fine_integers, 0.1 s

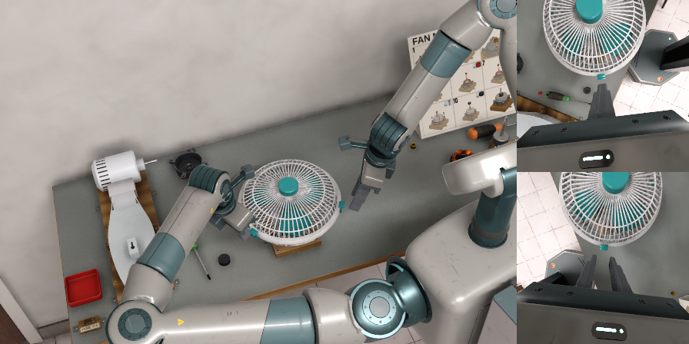R 409 40 180, 17 19 -97, 75 -66 0, 31. L 466 319 180, 8 -25 -97, -95 -32 0, 0. Base. Camera -421 647 1502, 60 -26 -76, -48 -87 -8
40921,3965,18010,-27440,-12417,-3592,3082,46555,31950,17991,24103,-17400,3194,0,0,0,0

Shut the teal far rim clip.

38740,1641,22405,-27942,-12638,-2210,5859,47785,31818,21833,23063,-19052,2951,0,0,0,0
